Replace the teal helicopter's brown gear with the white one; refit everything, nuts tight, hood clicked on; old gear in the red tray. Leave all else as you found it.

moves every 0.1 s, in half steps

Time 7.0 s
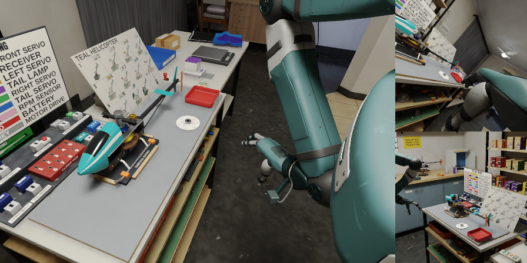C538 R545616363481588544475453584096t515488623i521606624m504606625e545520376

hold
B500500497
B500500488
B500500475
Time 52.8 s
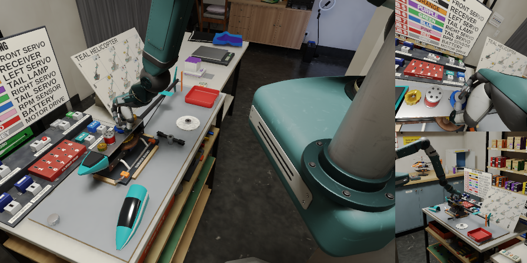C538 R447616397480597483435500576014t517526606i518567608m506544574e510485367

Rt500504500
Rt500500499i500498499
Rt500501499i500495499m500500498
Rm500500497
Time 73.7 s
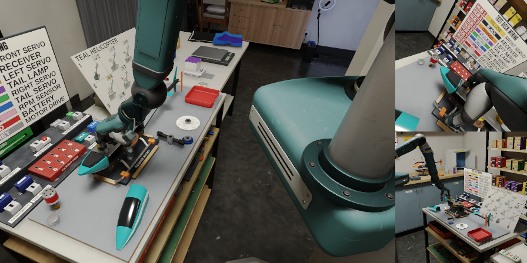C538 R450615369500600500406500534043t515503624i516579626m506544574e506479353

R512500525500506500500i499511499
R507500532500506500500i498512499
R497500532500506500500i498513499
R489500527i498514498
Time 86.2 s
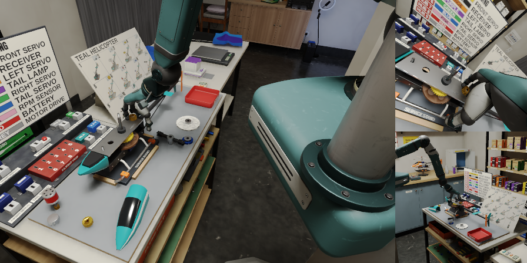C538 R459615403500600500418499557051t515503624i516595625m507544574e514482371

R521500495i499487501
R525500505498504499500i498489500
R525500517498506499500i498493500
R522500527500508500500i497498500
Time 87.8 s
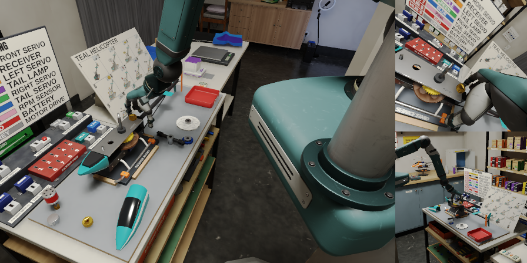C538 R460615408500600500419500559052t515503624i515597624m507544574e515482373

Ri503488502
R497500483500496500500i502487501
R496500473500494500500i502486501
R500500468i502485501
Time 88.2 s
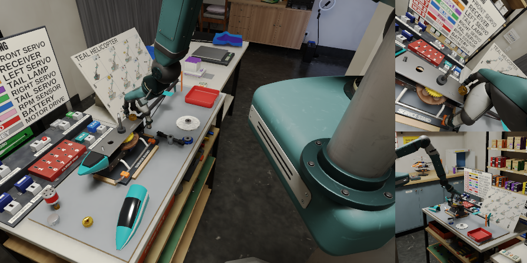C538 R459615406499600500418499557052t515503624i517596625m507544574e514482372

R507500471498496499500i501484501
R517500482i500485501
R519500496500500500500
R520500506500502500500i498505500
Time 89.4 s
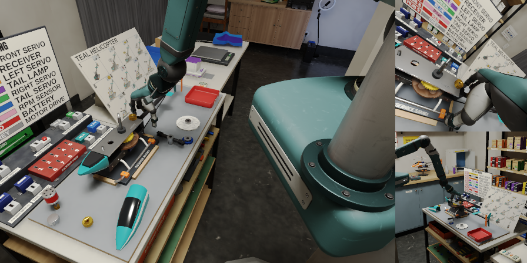C538 R462615409500600500420500561052t515503624i513596624m507544574e516482374

R479500485500494500500i502494501
R481500478500494500500i503494501
R487500469500494500500i504493502
R497500469i504490502
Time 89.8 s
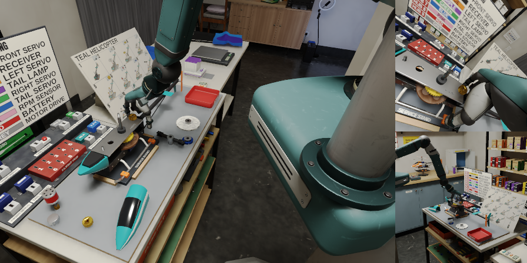C538 R459615406499600500418499558053t515503624i515598624m507544574e514482372

R505500472500496500500i503487502
R515500481i501486502
R520500492498500499500i500487501
R524500504498504499500
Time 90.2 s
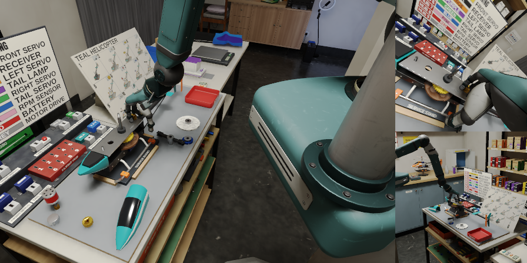C538 R461615402500600500418500557046t515503624i518584626m507544574e514481371

R521500515i498497500
R520500523500506500500i498501500
R517500528500506500500i497505500
R509502530500506500500i497508500
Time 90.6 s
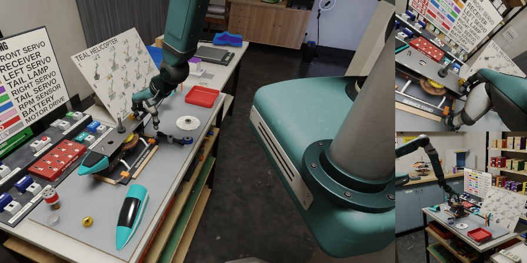C538 R465615406500600500420500560044t515503624i516580626m507544574e516480373

R499502526i497510499
R489502517i498510499
R482500505i500508499
R480498494500496500500i501503500
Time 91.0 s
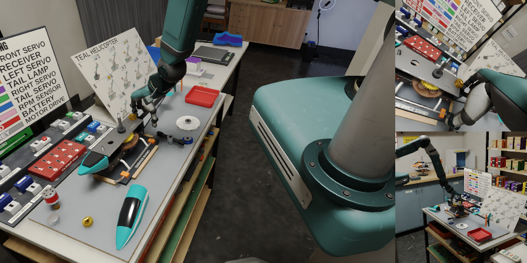C538 R463615409500600500420500561050t515503624i513592625m507544574e516482374

R479498485500494500500
R480500477500494500500i503499500
R485500468500494500500i504496501
R494498467500494500500i505493501
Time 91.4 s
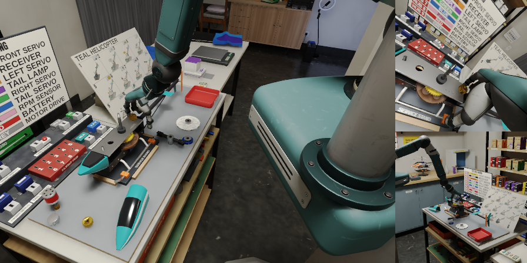C538 R459615406500600500418500558053t515503624i514599624m507544574e514482372

R503498471i504489502
R513500480i502487502
R520500492i500488501
R524500504500502500500
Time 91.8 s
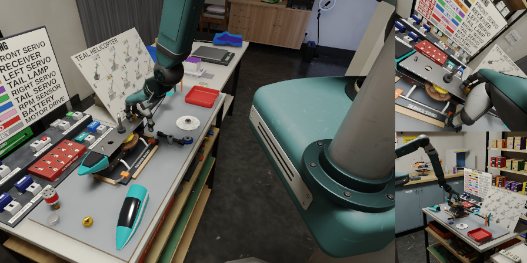C538 R461615402500600500418500557047t515503624i518587626m507544574e514481371

R521500515500504500500i499497500
R522502525500506500500i497500500
R519502532500508500500i496503500
R511502534500508500500i495507500
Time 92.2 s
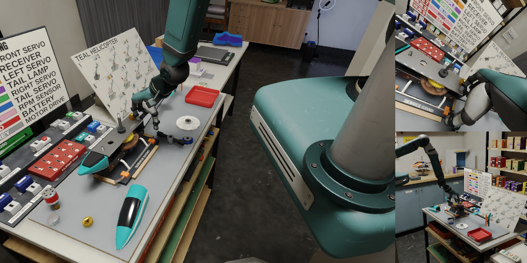C538 R465615406500600501420499560044t515503624i517580626m507544574e516480373

R499502530i496511499
R489502519i498511499
R484500506498500499500i499508499
R481498492500496500500i500503500
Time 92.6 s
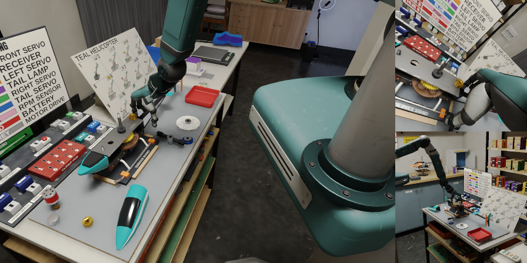C538 R463615409500600500420500561050t515503624i513592625m507544574e516482374

R479498485500494500500i501500500
R484500484i503498500
Ri504496501
R498500492i505493501
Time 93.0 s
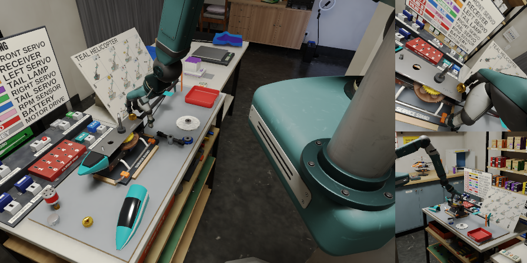C538 R460615408500600500419500559052t515503624i513597624m507544574e515482373

Ri504491502
Ri504489502
Ri503488502
Ri503487502
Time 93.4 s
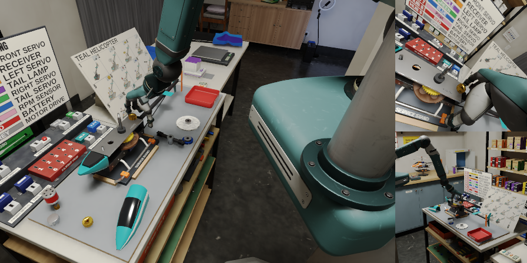C538 R460615408500600500419500559052t515503624i515596624m507544574e515482373

Ri502486501
Ri502485501
Ri502484501
R503500488i502484501
R500500478500496500500i502483501
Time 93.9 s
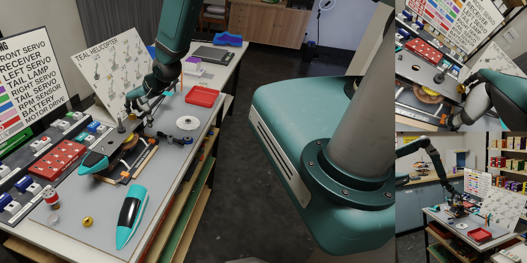C538 R459615408500600500419500559051t515503624i515595625m507544574e515482373

R499502470500494500500i502482501
R504502466i502481501
R512500472499496497500i500480501
R519500486i499485500
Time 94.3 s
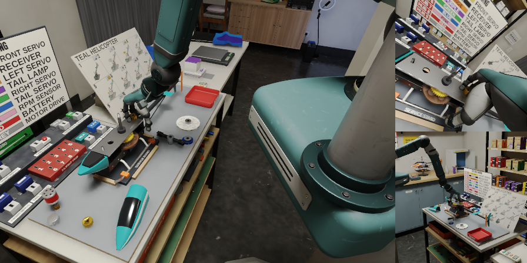C538 R459615403500600500417500556044t515503624i518580626m507544574e514481371

R520500499500502500500i498502500
R522502507500504500500i498512500
R519500515500506500500i498513500
R518498524500506500500i498511499
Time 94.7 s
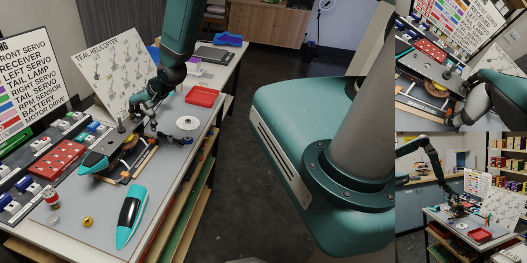C538 R463615403500600500418500558044t515503624i517581626m507544574e515481372

R512500532500506500500i498512499
R504500534500506500500i497513498
R490502529i498515498
R467500524i499512498
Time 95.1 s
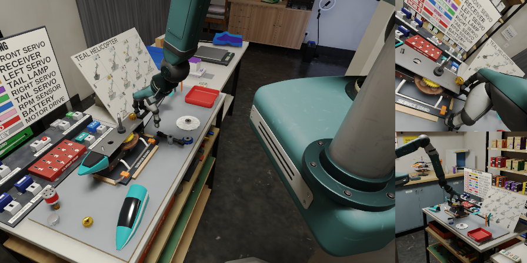C538 R464615409500600500421500561050t515503624i514592625m507544574e516481374

R453500519500498500500i500502500
R447498517500496500500i501496501
R453500512500496500500i501494501
R471498507
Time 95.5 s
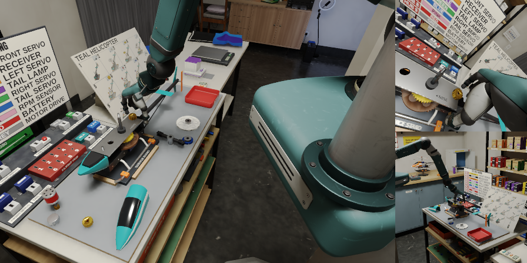C538 R454615413500600500419500559050t515503624i515592625m507544574e514485374

hold
hold
hold
R512502489
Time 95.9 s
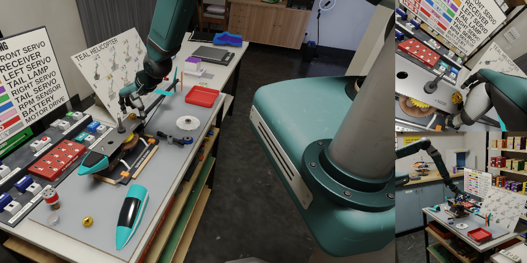C538 R453615413500600500419500559049t515503624i515591625m507544574e514486374

R525502478
R529500476
R522498481
R517500485
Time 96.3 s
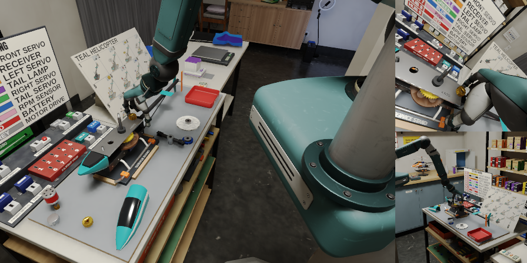C538 R458615409500600500419500559049t515503624i515591625m507544574e514483373

R513500487
Ri501496501
R506500495i501493501
Ri501490501
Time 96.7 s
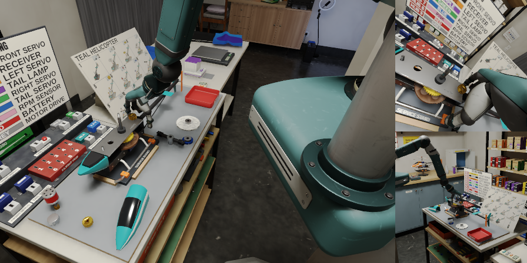C538 R459615408500600500419500559053t515503624i515598624m507544574e515482372

Ri501488501
R503500495500498500500i501487502
R500500486i501486502
R499500477500496500500i501485502
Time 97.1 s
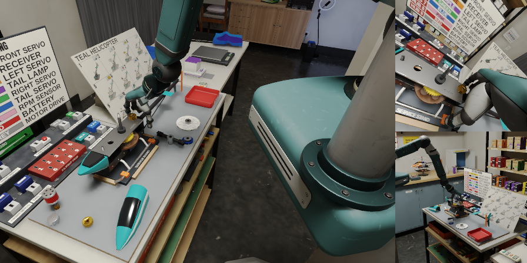C538 R459615407499600500419499558052t515503624i514597624m507544574e514482372

R502500472501494498500i502483501
R508502474i501482501
R518502484498500499500i500484501
R521500497i499491500
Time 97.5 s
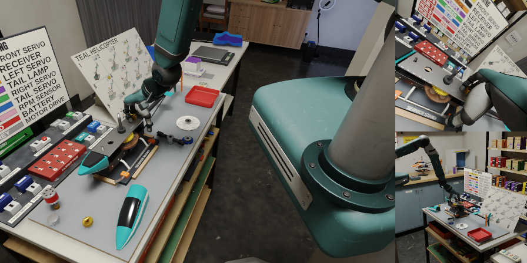C538 R460615402500600500417500556044t515503624i516581626m507544574e514481371

R519498508500504500500i499506500
R519500515500504500500i499510500
R519500522500506500500i498512499
R516500530500508500500i497512499
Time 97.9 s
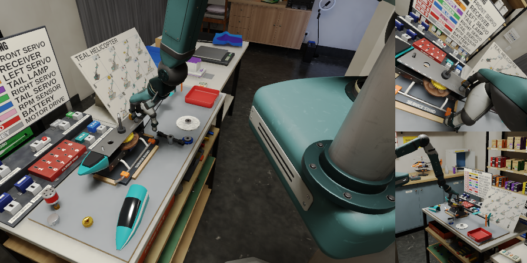C538 R464615404500600500419500558044t515503624i517581626m507544574e515480372

R506500533i497514498
R494502530500504500500i498515498
R484502516i499513498
R481500504500498500500i500508499
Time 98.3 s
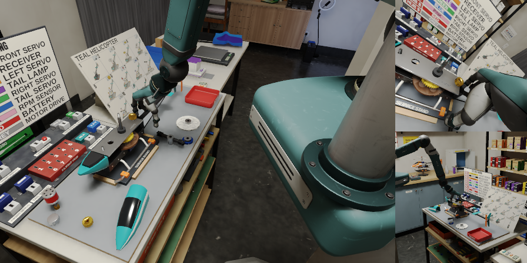C538 R464615409500600500421500561051t515503624i514595624m507544574e516482374

R481498492500496500500i501498501
R480498484500494500500i501495501
R481500478500494500500i502492501
R488502472500494500500i503491501
